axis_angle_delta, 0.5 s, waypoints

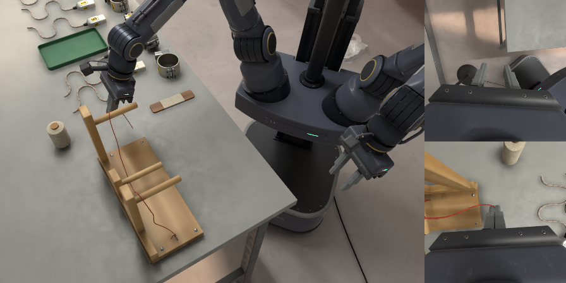R 463 -491 894, 30 -23 -93, -61 -79 0, 0. L 480 136 957, 21 -23 -95, -73 -68 0, 36. Camera 1002 17 1708, -55 -21 -81, -37 93 1

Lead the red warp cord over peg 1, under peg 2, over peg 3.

right position: 0.0 0.0 0.0; gripper: 3.6
left position: 0.0 0.0 0.0
